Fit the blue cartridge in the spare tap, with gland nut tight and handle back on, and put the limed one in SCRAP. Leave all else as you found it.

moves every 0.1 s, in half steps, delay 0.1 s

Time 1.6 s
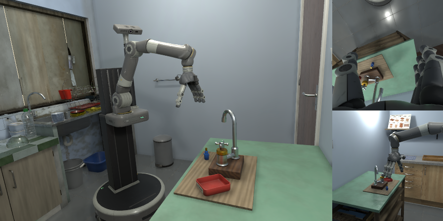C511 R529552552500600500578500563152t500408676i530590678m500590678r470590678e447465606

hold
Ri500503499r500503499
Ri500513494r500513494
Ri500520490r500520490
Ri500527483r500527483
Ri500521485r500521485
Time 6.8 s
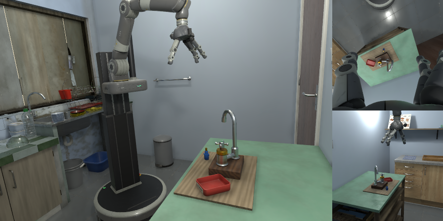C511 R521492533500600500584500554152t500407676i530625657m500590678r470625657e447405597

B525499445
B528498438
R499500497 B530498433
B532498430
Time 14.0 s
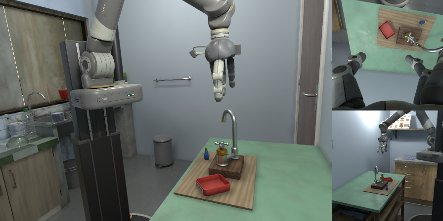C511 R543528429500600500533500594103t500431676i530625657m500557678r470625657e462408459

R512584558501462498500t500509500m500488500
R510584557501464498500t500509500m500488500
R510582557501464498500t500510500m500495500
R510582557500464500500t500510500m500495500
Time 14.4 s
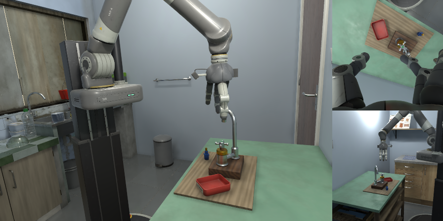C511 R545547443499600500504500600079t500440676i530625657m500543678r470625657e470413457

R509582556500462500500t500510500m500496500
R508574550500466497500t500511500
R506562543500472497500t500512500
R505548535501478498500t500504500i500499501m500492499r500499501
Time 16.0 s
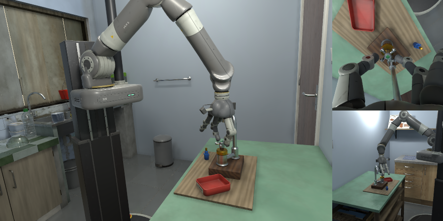C511 R551581460499600503468497595040t500466676i530623659m500529678r470623659e491432455

R499514502t500506499i500500499m500489497r500500499
Rt500503500i500502498m500499500r500502498
Rt500506499i500501499m500492498r500501499
Rt500500501i500505496m500505501r500505496
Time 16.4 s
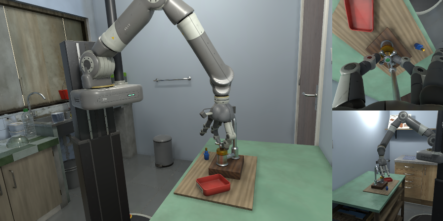C511 R551584460499600503468497595031t500470675i530621661m500524677r470621661e493435454

Rt500502501i500504496m500498501r500504496
Rt500503501m500498502
Rt500505500
Rt500505500m500495500
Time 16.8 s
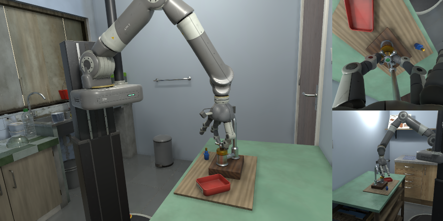C511 R551584460499600503468497595027t500472676i530624657m500522678r470624657e493435454

Rt500505500m500494500
Rt500505500m500494500
Rt500505500m500499499
Rt500504499i500500501m500493497r500500501
Rt500510496i500495504m500481492r500495504
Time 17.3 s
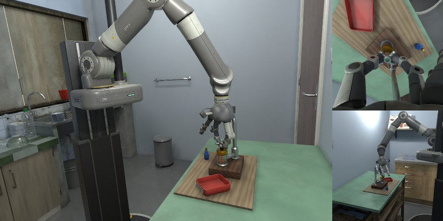C511 R551584460499600503468497595019t500477676i530625657m500519679r470625657e493435454

Rt500516493i500493506m500471487r500493506
R500496500t500518492i500492506m500469485r500490508
R501480498t500512495i500492506m500478491r500493505
R497466497t500507498i500492506m500486495r500495504
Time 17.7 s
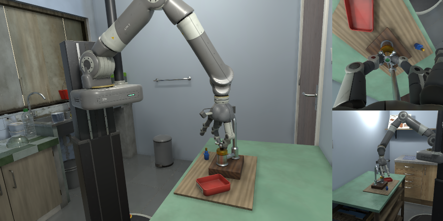C511 R551584460499600503468497595016t500479676i530618662m500518678r470614666e493435454

R478478490t500508497i500492505m500484494
R454502481t500507497i500492505m500486494
R439532479i500492505m500486495r500499500
R432556486t500510496i500492505m500483493r500499500
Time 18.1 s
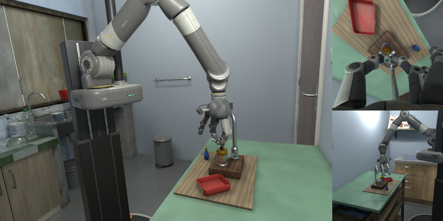C511 R546580458499600503468497595017t500478676i530608669m500518678r470609670e489430453

R430570500t500508497i500492505m500486495r500498501
R434574511t500510497i500491504m500483494r500495503
R442574520t500512496m500480492r500494503
R451570525502498501500t500514495m500478491
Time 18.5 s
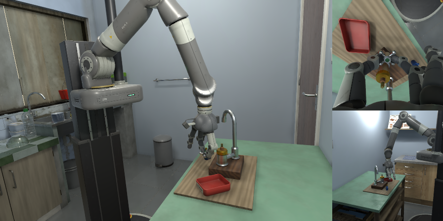C511 R531595457499600503468497595017t500478675i530599675m500518678r470606671e492435452

R468564520t500516494m500475489r500496502
R481556511t500518493m500473487r500495502
R493542505m500472486
R499526502r500496502
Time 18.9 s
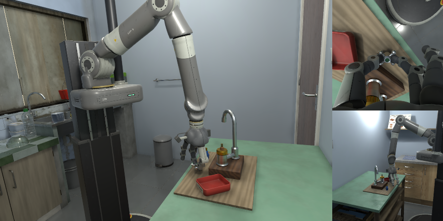C511 R523609462499600504468496595016t500478675i530595676m500517678r470599674e500445455

R500512500r500498501
Rt500516494i500499501m500475489r500498501
Rt500517493i500500501m500473487
Rt500518493m500471487
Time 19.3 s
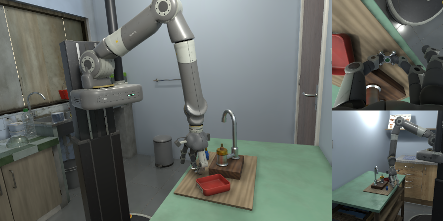C511 R523613462499600504468496595016t500478675i530595676m500517678r470595676e502447456

R500500500m500471486
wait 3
Rt500515494m500475489
R498502499t500506498m500489496
Rt500499500m500501500
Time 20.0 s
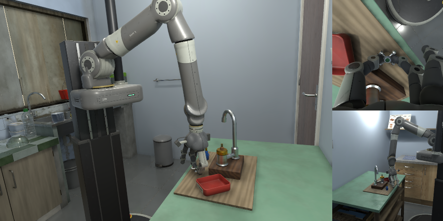C511 R523613462499600504468496595016t500478675i530595677m500517678r470595676e502447456

R497498500t500498500m500501500
R498482499t500496500m500502499
R503464500500502500500t500496500m500503499
R513448500498508499500t500489500i500512493m500512499r500512494
